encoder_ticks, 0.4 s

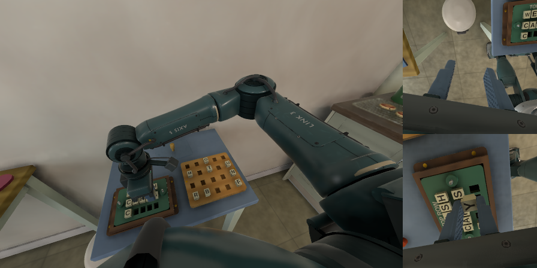R joints 94 3 -100 101 -87 80 7, 338 66 96, -2 -1 -100, -100 -1 2, 21. L joints 116 76 -88 119 -71 110 -152, 342 335 283, 0 1 -100, -32 -95 -1, 44. Torso joints 383. Base. Camera 110 -24 499, 72 -22 -65, -29 -96 0
3119,2087,913,3202,1060,2960,2123,21,3371,2908,1044,3399,1243,3305,317,44,383,0,0,2048

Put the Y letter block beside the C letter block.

3082,1957,900,3080,1042,2945,2135,15,3371,2908,1044,3399,1244,3305,318,44,383,0,0,2048
